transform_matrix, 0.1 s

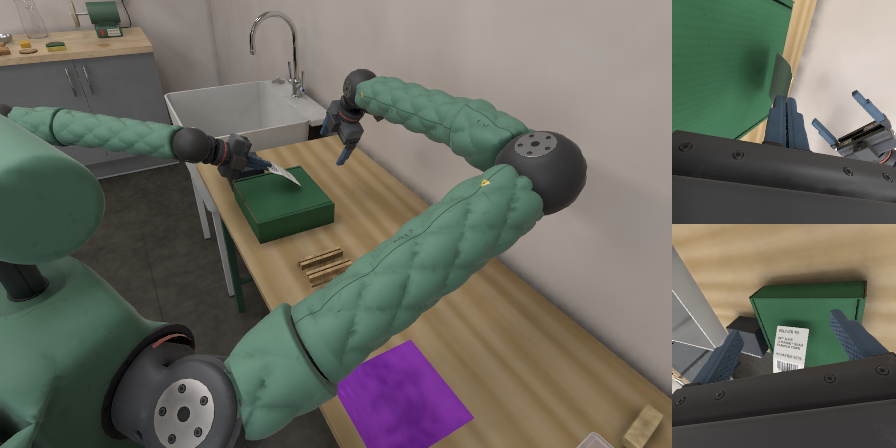R 816 -69 211, 18 42 -89, -53 -72 -45, 100. L 712 87 159, 70 -54 -47, 38 -29 88, 0. Base. Camera -87 -479 702, 73 31 -61, 42 -91 3
right matrix: 0.828 -0.531 0.180 0.816 -0.553 -0.717 0.425 -0.069 -0.096 -0.451 -0.887 0.211; gripper: 0.100
left matrix: 0.613 0.375 0.695 0.712 0.790 -0.287 -0.542 0.087 -0.004 0.881 -0.472 0.159; gripper: 0.000
base: 0.000 0.000 0.000

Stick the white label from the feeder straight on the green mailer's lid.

right matrix: 0.828 -0.530 0.182 0.816 -0.552 -0.717 0.425 -0.069 -0.095 -0.452 -0.887 0.211
left matrix: 0.615 0.374 0.694 0.710 0.789 -0.287 -0.544 0.075 -0.004 0.882 -0.471 0.159; gripper: 0.002
